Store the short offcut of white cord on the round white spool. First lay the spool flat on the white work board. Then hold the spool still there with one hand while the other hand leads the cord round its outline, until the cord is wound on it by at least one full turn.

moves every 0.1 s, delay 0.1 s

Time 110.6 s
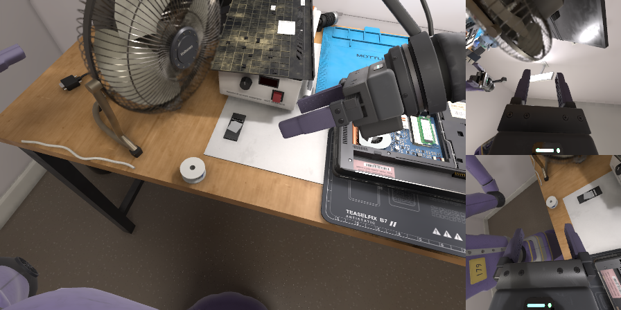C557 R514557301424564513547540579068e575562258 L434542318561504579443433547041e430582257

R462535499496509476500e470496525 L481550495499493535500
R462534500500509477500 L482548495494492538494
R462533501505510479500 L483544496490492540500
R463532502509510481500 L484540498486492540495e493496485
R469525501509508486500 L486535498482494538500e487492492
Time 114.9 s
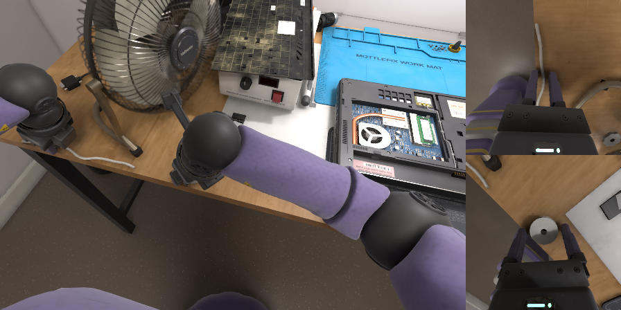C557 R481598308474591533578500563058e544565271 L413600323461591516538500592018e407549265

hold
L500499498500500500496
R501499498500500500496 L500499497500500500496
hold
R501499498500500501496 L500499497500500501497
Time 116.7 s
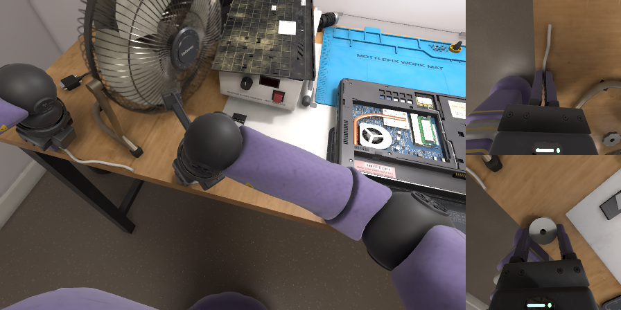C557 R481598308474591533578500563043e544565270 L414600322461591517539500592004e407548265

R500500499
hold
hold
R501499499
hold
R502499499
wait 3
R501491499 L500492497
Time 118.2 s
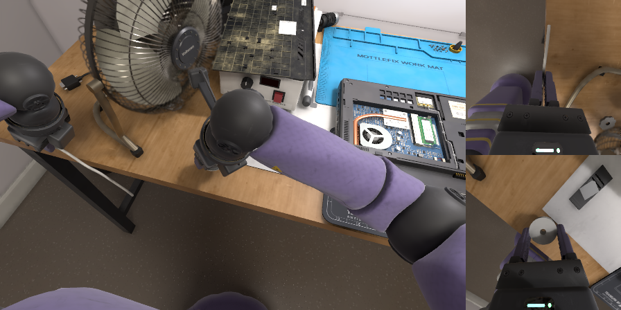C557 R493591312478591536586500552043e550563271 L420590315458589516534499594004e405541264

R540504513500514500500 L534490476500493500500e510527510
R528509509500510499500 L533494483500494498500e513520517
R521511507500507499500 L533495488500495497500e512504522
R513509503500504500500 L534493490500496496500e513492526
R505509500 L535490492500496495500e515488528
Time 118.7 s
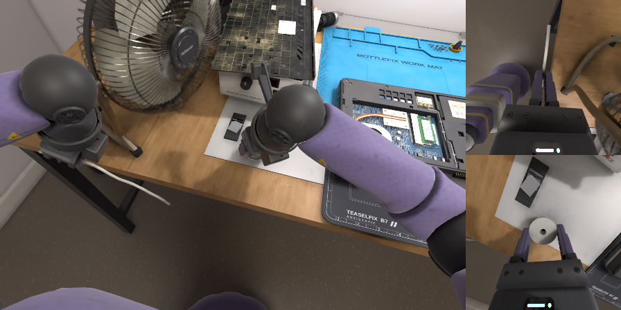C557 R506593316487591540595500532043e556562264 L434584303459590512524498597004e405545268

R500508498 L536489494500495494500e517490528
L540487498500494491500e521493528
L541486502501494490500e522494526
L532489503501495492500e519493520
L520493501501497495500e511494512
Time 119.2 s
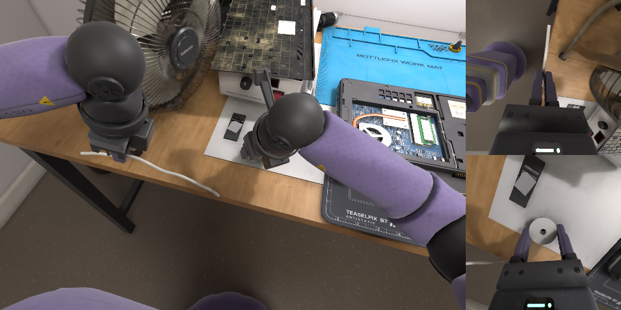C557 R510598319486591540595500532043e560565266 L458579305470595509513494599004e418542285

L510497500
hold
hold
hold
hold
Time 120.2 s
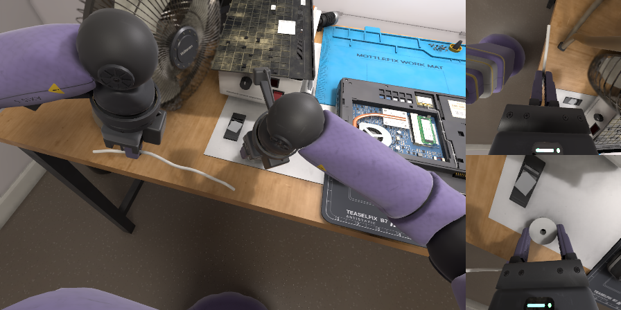C557 R506596316487591540595500532043e556563263 L458577302473596509512493599004e417538285

hold
hold
hold
hold
hold
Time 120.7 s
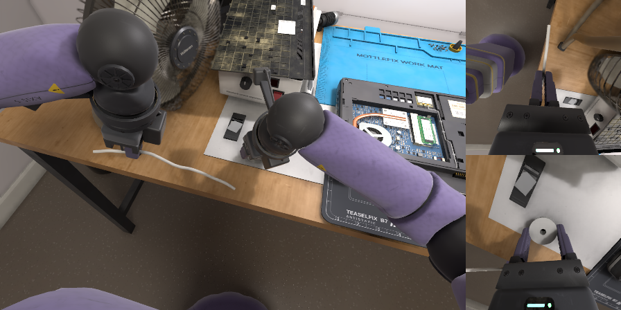C557 R506596316487591540595500532043e556563263 L458577302473596510512493599004e417538285

hold
hold
R501501499500500500513
hold
hold
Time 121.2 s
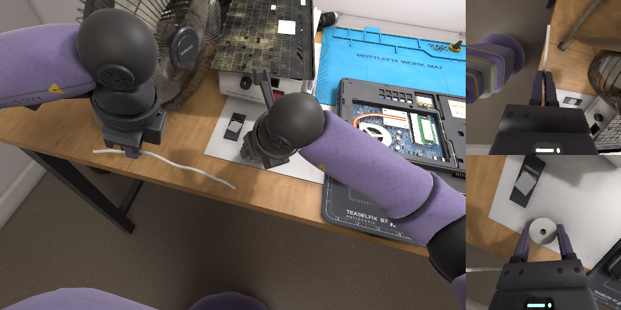C557 R506596316487591540595500532043e556563263 L458576302473596510512493599004e417538285

hold
hold
hold
R500496498
R500489499
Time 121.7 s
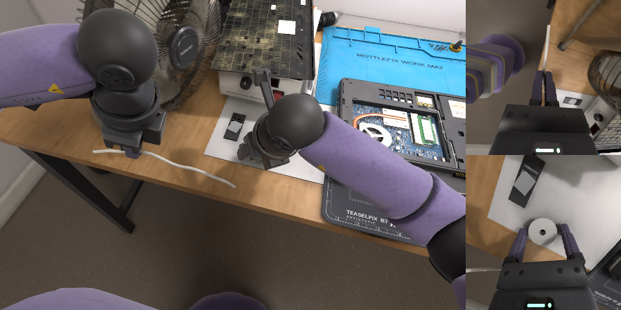C557 R511600318487591540595500532056e561567265 L463580305473596510512493599004e421542288

R503482500499503501500
R509477502497510502500
R515478504495517502500
R520483505493523503500
R523488506492528504500
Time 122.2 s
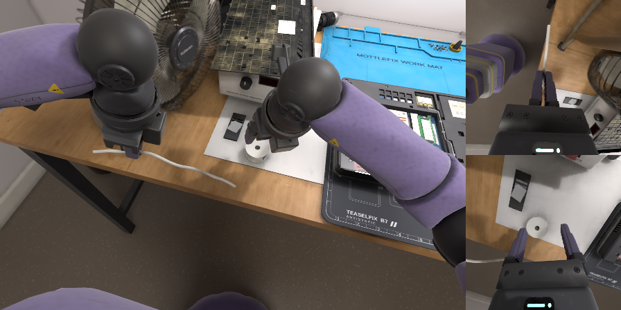C557 R511586317491593537599504513056e556559266 L458576302473596510512493599004e417538285

R524491506491530505500e499489506
R524492506491530505500e500487507 L504498499500499499500
R523493505491530504500e502484507 L512497500500499496500e506497506
R520495503491530504496e500485507 L524496502500498493500e512493511
R517496501491529505500e500486506 L539495504499497489500e521490517
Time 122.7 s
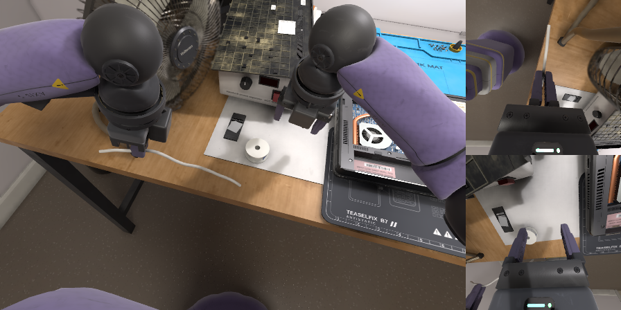C557 R528586324500598522590510457056e562557271 L466580305477597509510493599004e422541289

R515498500491529505496e498488506 L551495506499497488500e530490521
R514499499491530504496e498488505 L555498505e541492523
R512500498491530504496e497490505 L553506504e546495521
R511501498491529504496e496492504 L546518504e543504515
R509501497491529505496e497492504 L533530505
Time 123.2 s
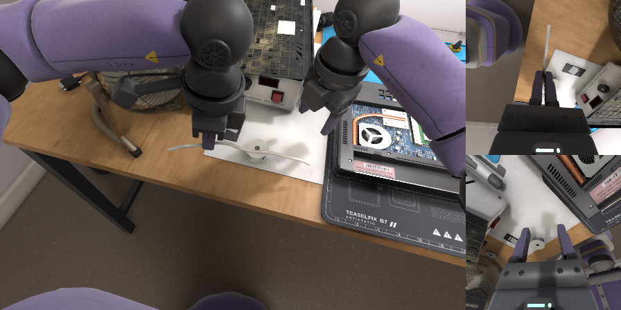C557 R536582320498600504550504413044e562547268 L493577304488599507507494600004e441532295

R509500497491528505496e497493504 L513539504
R508500498492525504496 L499538505
R505500498495518502496 L497526507
R502500498497511501496 L499515508
R501500498499504501496 L500510504
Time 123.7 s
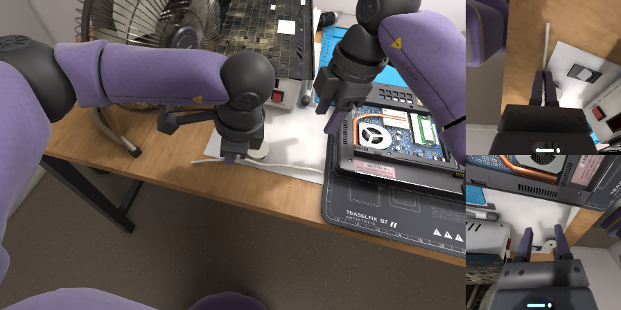C557 R539586324491599493510494401036e561549274 L498597312488599507506493600004e448545300

R500499498500500500496 L500507501
R500499497500500500496
R500499497500500500496 L500500499
R500500498500500500496
hold
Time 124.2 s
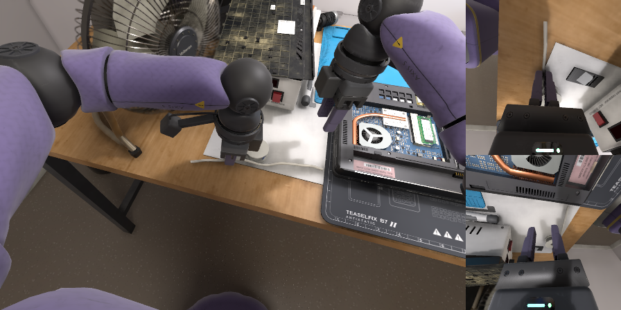C557 R540586324490599492506493400024e561549274 L498601314488599507506493600004e448546300

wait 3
R499499497
hold
hold
L500499499500500500515
hold
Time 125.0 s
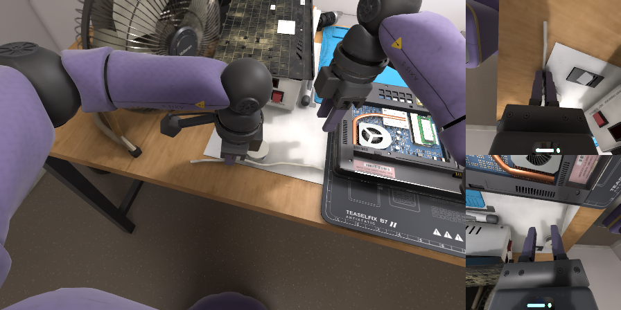C557 R539586324490599492506493400024e561549274 L498601314488599507506493600004e448546300

hold
hold
hold
L500493497504501499500
L502486496508503497500
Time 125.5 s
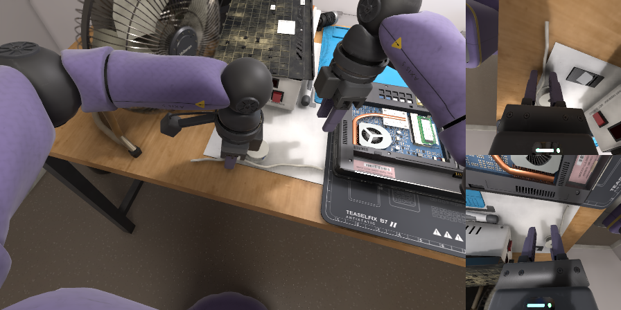C557 R539586324490599492506493400024e561549274 L498601314488599507506493600019e449546300

L505486496515505495500
L509491496523508493500
L513494495528510492500
L515495494530510491500
L515496494530510490500
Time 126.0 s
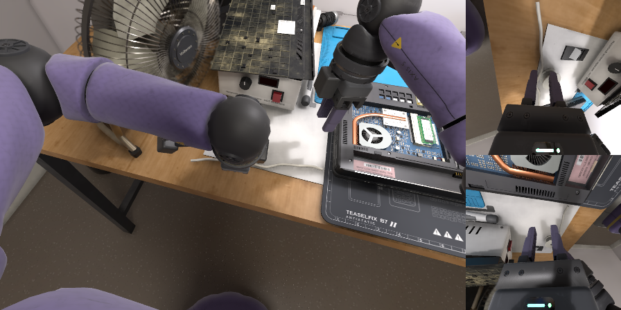C557 R539586324490599492506493400024e561549274 L503595312504589546516454587019e446545300

R500499497 L515496495528510490500e508510499
R499502493501502497500 L512502497520508493500e515494504
R497506487502505493500e508503495 L509509501511504497500e524479508
R496511477503509488500e514502493 L506508507505501499500e518480506
R495515468503513483500e514500493 L504502509501500500496e506489502
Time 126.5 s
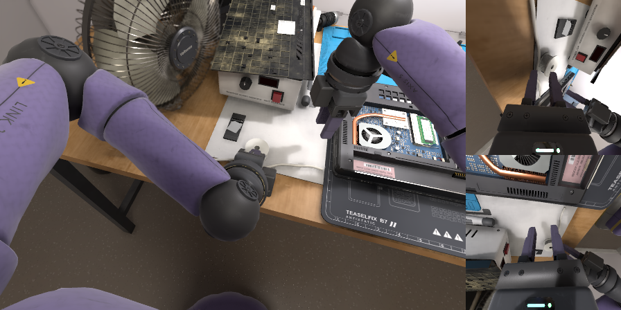C557 R539589320497600495500495400024e563550273 L509597311522564573518423562019e454545301

R495514470502512485500e507501496 L501500505e500496501
R496509479502508489500 L499502501500500500500
R498504488501504494500 L499503499
R500501495500502498500 L500503498e502500500
R500500498 Le503499500
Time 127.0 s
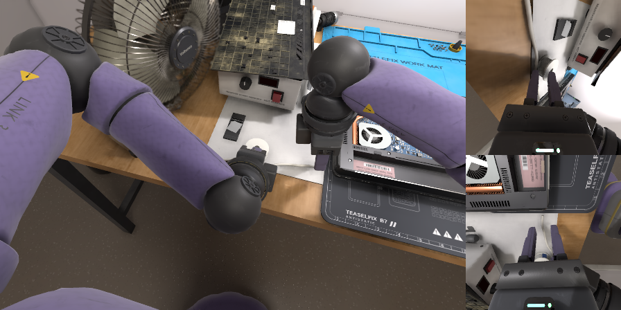C557 R537594309517598498485501401024e568551270 L510598314522564574518423561014e456543302

hold
hold
L500502499
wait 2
R500500500
hold
R500499499
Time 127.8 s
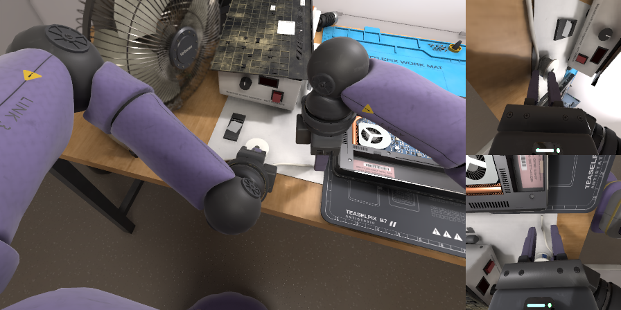C557 R536592310517598497484500401024e567549271 L509596314522564574518423561014e456540303

hold
hold
R501503499500503500500
R502507499500507500500
R503511499500509500500
R504512500500508500500
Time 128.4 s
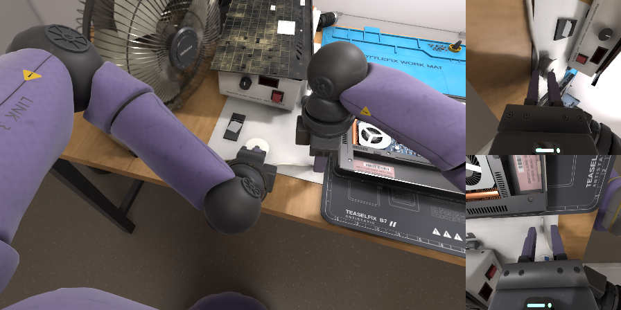C557 R537594310517598496479500402024e567550271 L509596314522564574518423561014e456540303

R503512499
R502510498500501500500
R501505498
hold
hold
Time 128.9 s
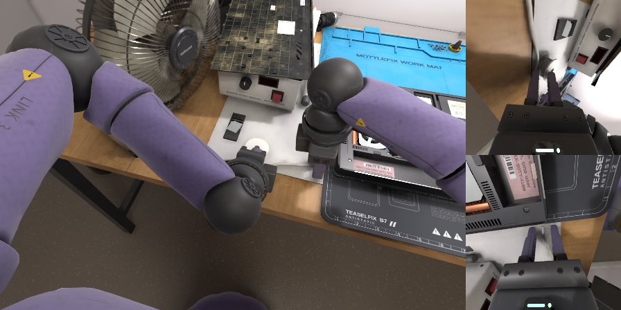C557 R538599310517598495472500404024e566552270 L509596314522564574518423561014e456540303

R500500499500500500496
hold
R500499499500500500496
R500499499500500500496
hold
R500500499500500500496
hold
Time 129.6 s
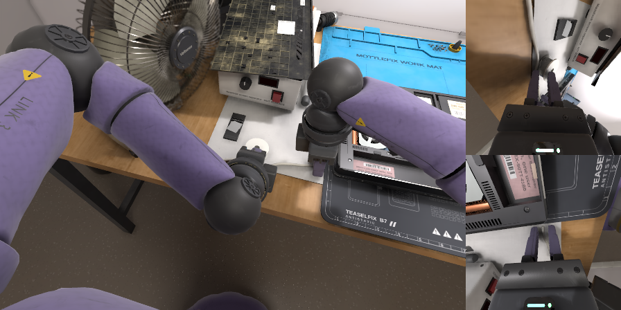C557 R538599310517598495472500404016e566552270 L509596314522564574518423561014e456540303

R500499499500500500497
hold
R500500498501500500497
hold
R500499499500500500500
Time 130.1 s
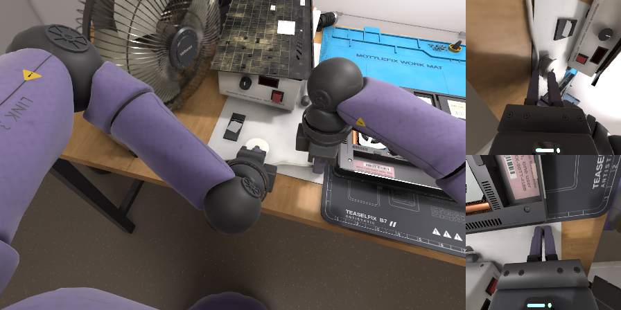C557 R538599310517598495472500404004e567552270 L509596314522564574518423561014e456540303

hold
R500500499500500500497
hold
hold
R500496501500497500505
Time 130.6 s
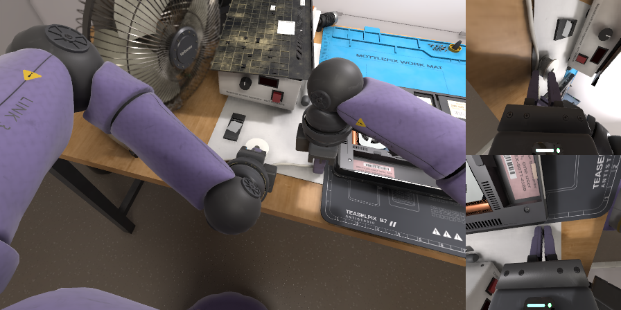C557 R538600310517598495472500404004e566552270 L509596314522564574518423561014e456540303

R500493504500492499500
R500493512500483499500
R500495519500474498500
R498496521500469498500
R497497522501467498500
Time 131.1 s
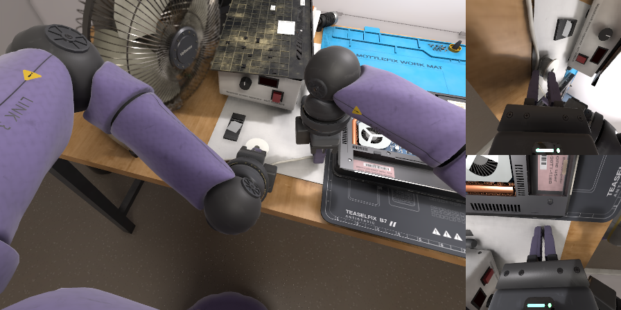C557 R538597316519598499497500400004e564549273 L509596314522564574518423561014e456540303

R495497522502467498500
R494498520502467497500
R491498519502467497500
R489499518503467497500
R486498517504467497500
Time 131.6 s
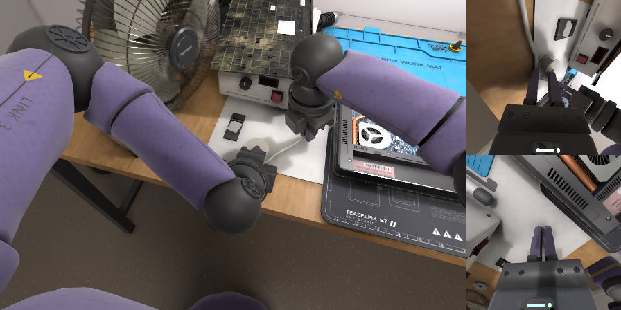C557 R530595325520597513556499417004e554544273 L505595311522564574518423561015e452539300

R484499516505468497500
R480499515505468497500 L500501499500500500497
R478499513505467498500 L500501499500500500497
R477499509505467499500 L500501499499500500497
R476499506505467500500
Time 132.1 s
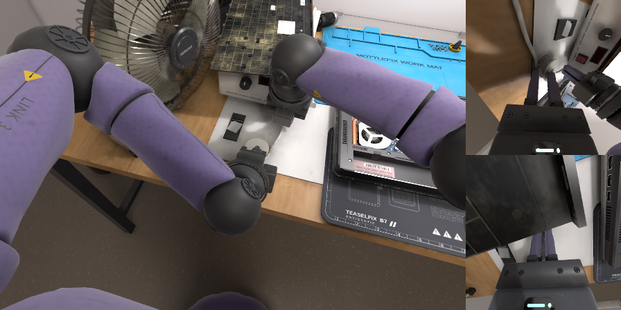C557 R526596336513595529592499460004e553545278 L509596314522563574518423561014e456540302

R475499503504467500500
R476499500504467500500
R477499496502467501500
R478500493500468501500
R479500491498468499500
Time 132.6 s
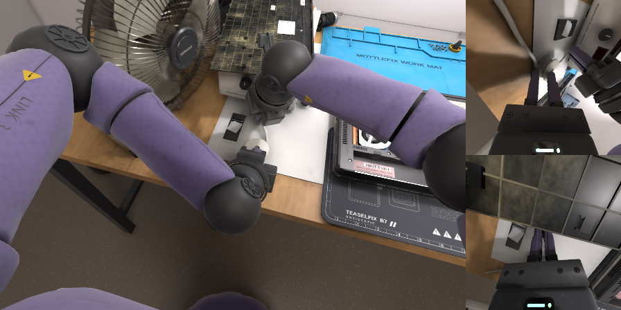C557 R508594336492592538597499522004e548544275 L505595311522564574518423561013e452539300

R481499489497467498500
R483499487498467498500
R485499485498467499500
R487499484499467499500
R490499483500467500500
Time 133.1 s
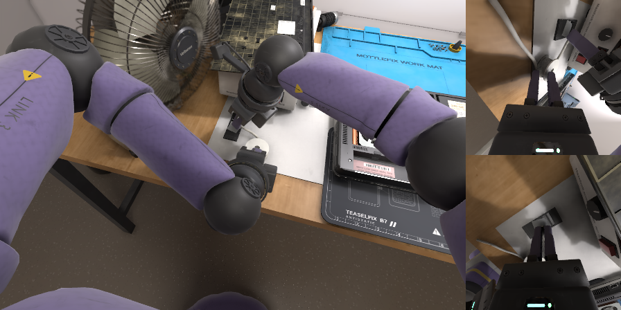C557 R501596333473594521561500579004e548546279 L509596314522564574518423561013e456540302

R492499482500467500500
R494499482500467500500
R497499482499467500500
R499499482499467500500
R501499482498467500500
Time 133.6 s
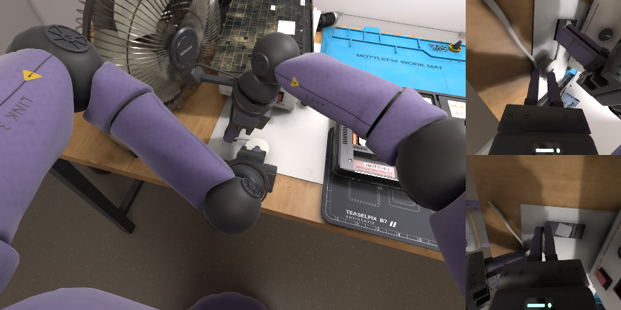C557 R496596325466594501502500600004e546546279 L509596314522564574518423561013e456540302

R503499482496467499500
R506499482496468497500
R507499484497470495500
R506499489498478495500
R504499493500486496510
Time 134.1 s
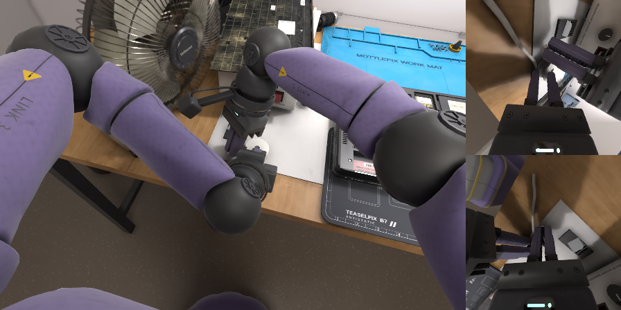C557 R498596317474594478449506586004e540545280 L509596314522564574518423561013e456540302

R503499495501493497508
hold
R501500498500500500500
hold
hold
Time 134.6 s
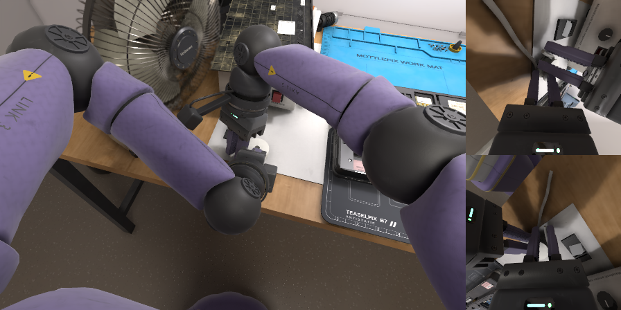C557 R500596315484595474435510575012e538544280 L509596314522564574518423561013e456540302

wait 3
R502499497
hold
R501499497
hold
hold
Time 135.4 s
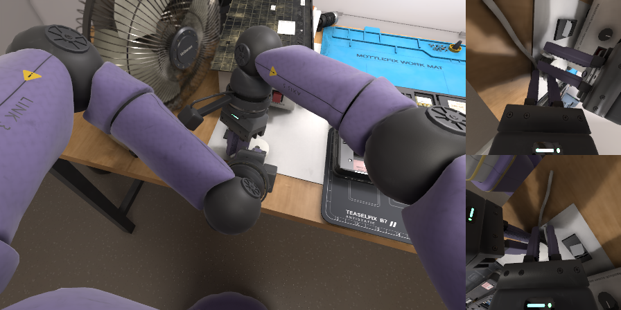C557 R500596314484595474435509575012e538544280 L509596314522564574518423561013e456540302

R501494499
R500489500500500501504
R491489499498503506500
R480492497496506511507
R471497494495507515500
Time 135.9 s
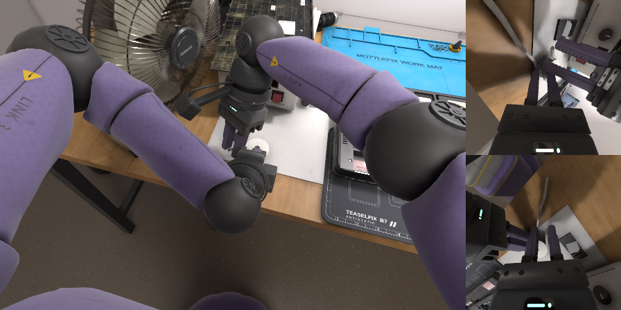C557 R497593315477593472437507577022e538543280 L509596314522564574518423561013e456540302

R467501492494508517500
R473502493495507513500
R484501495498504508500
R493500496499502505500
hold
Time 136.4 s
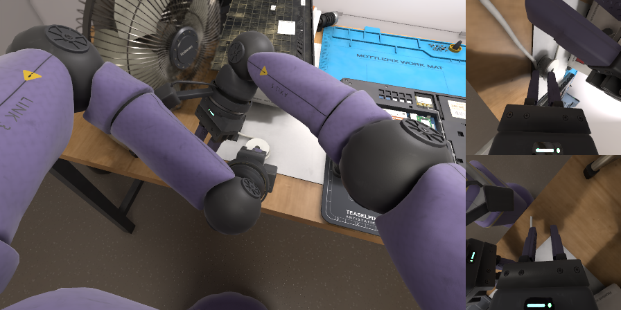C557 R479592310454583469445500583023e530545276 L505595311522564574518423561013e452539300

hold
hold
R502500496503497497535
R502502495505495494500
R501506493505494493500
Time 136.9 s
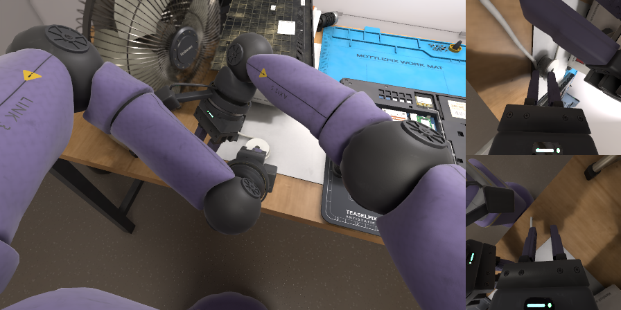C557 R483594312457585470442500582024e534547279 L509596314522564574518423561013e456540302

R499510491504494494500
R498511492503496496500
R498510494
R499506496
R500501497
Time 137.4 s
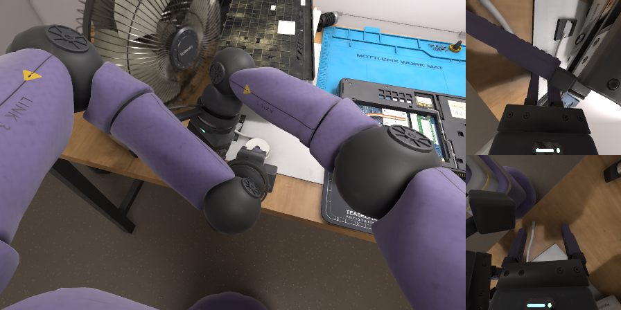C557 R482599310465589472437500578058e533549279 L509596314522564574518423561013e456540302

hold
R501499498500500500496
hold
hold
R501499498500500500496
hold
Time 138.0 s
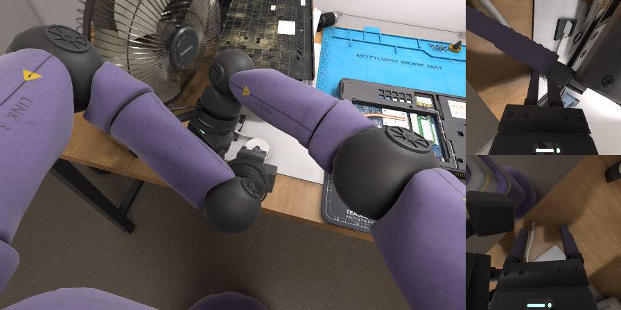C557 R482600310465589472437500578054e532549279 L509596314522564574518423561013e456540302

R501499498500500501496
hold
R501499498500500500496
hold
R501499498500500500496
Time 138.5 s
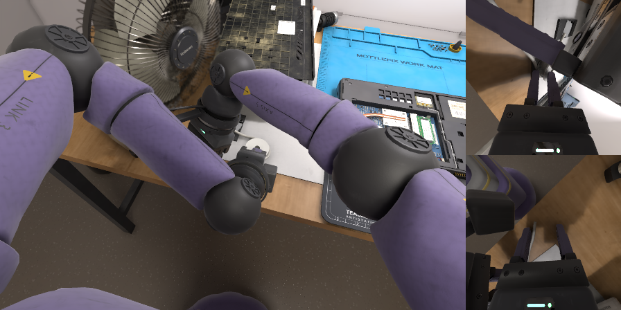C557 R482600310465589471437500578042e532549279 L509596314522564574518423561013e456540302

hold
R501499497501500500496
hold
R501499498500500500496
hold
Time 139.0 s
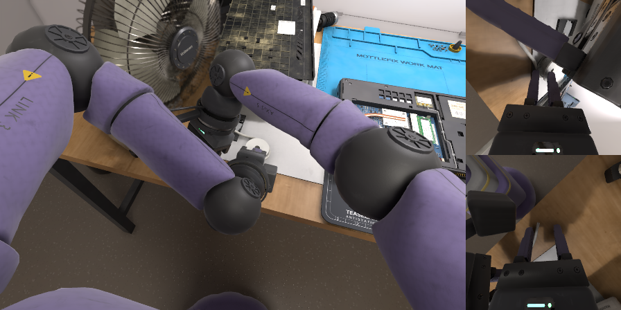C557 R482599310465589472437500578034e533549279 L509596314522564574518423561013e456540302

R501499498500500500496
hold
R501499498500500500496
hold
R501499498500500500496
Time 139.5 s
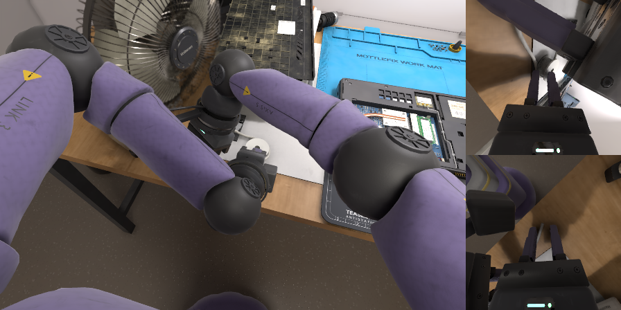C557 R482600310465589471437500578022e532549279 L509596314522564574518423561013e456540302

hold
R500499498500500500496
hold
R501499498501500500496
hold
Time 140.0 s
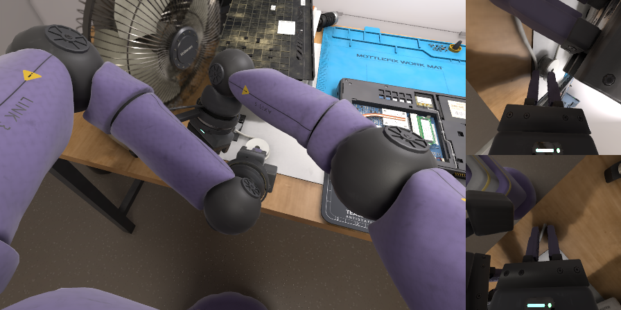C557 R482600310465589471437500577014e532549279 L509596314522564574518423561013e456540302

R501499497500500500497
hold
R501499498500500500497
hold
hold
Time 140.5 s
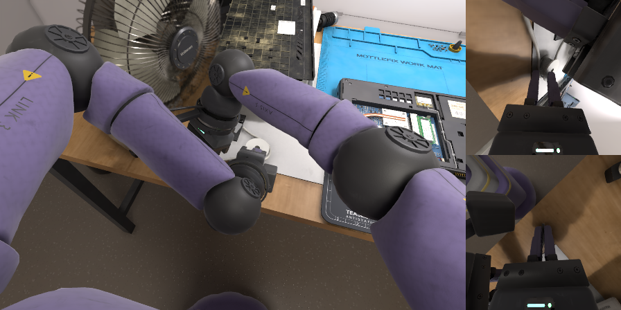C557 R482600310465589472437500578004e532549279 L509596314522564574518423561013e456540302

R501499498500500500505
hold
hold
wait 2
R501493499500502501500
R500488501500506501500
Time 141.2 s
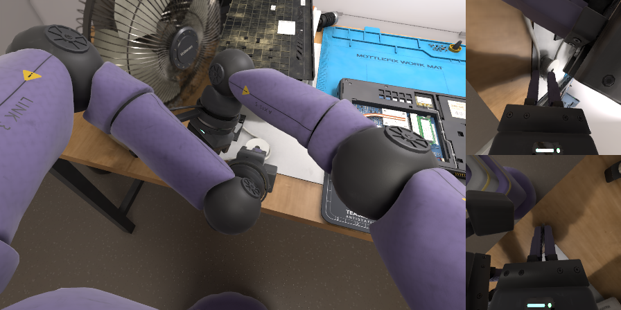C557 R482600310465589471437500578004e532549279 L509596314522564574518423561013e456540302

R500490508500516501500
R499494514499526502500
R500495517499531503500
R501495518499533503500
R503494518500534504500
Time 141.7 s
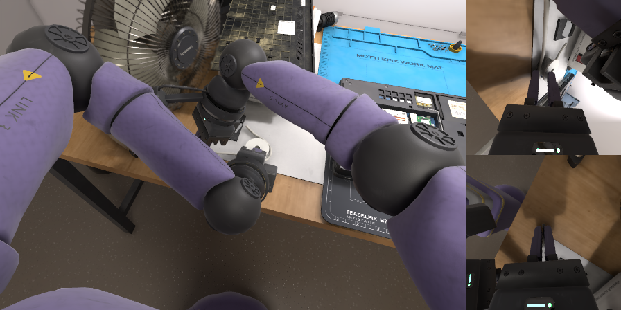C557 R482595316455588485468500595004e538548279 L509596314522564574518423561013e456540302

R505494517501534504500
R506495517500533503500
R507496517500533502500
R509496516501534501500
R511496515501534500500
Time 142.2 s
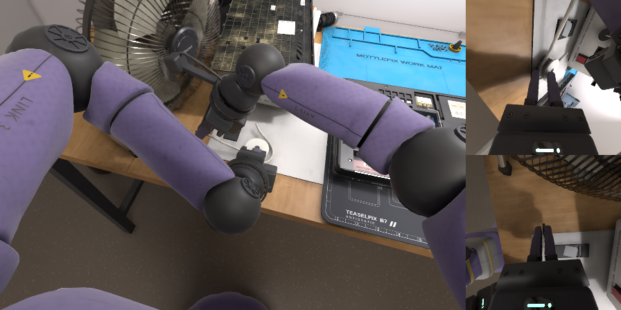C557 R484593327450585516531500595004e546548278 L509596314522564574518423561013e456540302

R512496514500533500500
R514496514498533499500
R518497515496534497500
R522499515495534496500
R525499512495533497500
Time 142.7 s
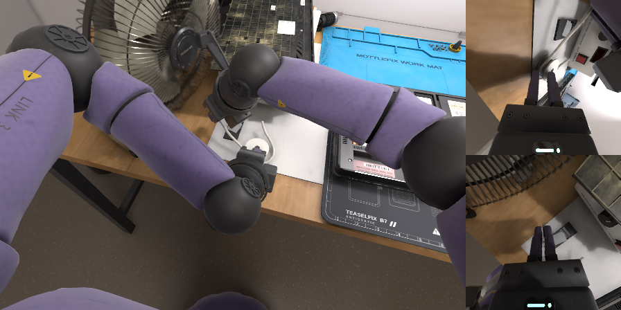C557 R491591336471587540582500558004e547545279 L509596314522564574518423561013e456540302

R527499508495533498500
R527500504496533499500
R527501501498534499500
R527501498499534499500
R526502495500533500500
